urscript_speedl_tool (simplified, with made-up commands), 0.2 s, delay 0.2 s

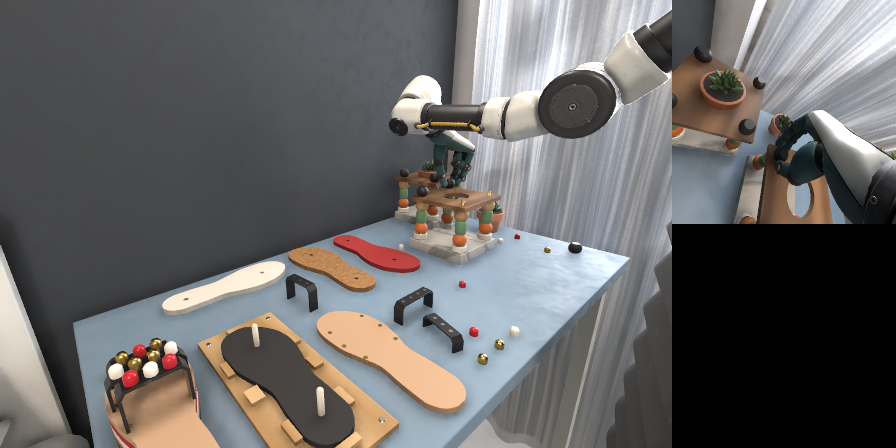R 271 199 858, 0 100 0, 93 0 37, 18, tips 10 30 124, 23 62 125, 7 64 125, -10 43 56, -22 42 51. Base. Camera 346, -1 33 94, 100 4 0

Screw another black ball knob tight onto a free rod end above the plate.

speedl(in_tool([-0.007, -0.004, -0.003, 0.01, -0.01, -1.66]), a=5)
rq_move(170)
set_thumb([0.011, -0.024, 0.000])
set_index([0.001, 0.026, 0.001])
set_middle([0.000, 0.026, 0.000])
set_ring([0.001, -0.011, 0.021])
set_little([-0.002, -0.006, 0.002])
set_base([0.000, 0.000, 0.00])
